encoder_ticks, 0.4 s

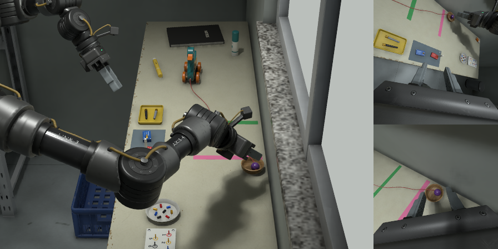R joints 54 63 -54 86 -44 -26 -87, 668 -517 86, 72 -4 -69, -5 -100 0, 51. L joints 79 5 -68 92 -70 -14 -51, 527 -129 185, 15 -64 -76, -66 -64 41, 42. Torso joints 695. Camera -372 -1381 1103, 56 60 -57, 72 -69 -1
2660,2762,1437,3029,1549,1748,1055,51,2948,2109,1279,3097,1248,1890,1469,42,695

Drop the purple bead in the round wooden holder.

2678,2833,1465,3153,1459,1740,1153,66,2948,2109,1279,3097,1248,1890,1469,42,695
